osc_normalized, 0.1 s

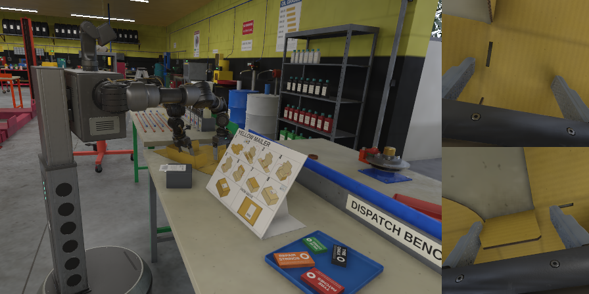R 665 -164 839, 3 0 -100, -99 -16 -3, 89. L 545 15 818, 38 7 -92, 13 -99 -2, 104. Base. Camera -288 -1354 1327, 60 75 -28, 79 -61 5

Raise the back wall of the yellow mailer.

[-0.036, -0.008, 0.062, 0.000, 0.000, 0.000, -0.61, 0.000, 0.000, 0.000, 0.000, 0.000, 0.000, -0.89, 0.000, 0.000, 0.000]
